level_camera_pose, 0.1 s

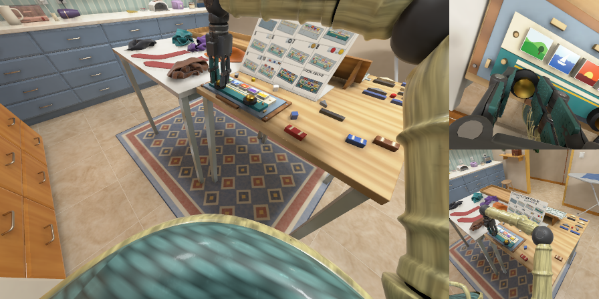R -18 259 620, 0 100 0, 80 0 -60, 37. Base. Camera 1135, 0 74 67, 100 0 0
R495565405500600500580500440037 B500500500

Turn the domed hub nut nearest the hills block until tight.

R495565405500600500599500483037
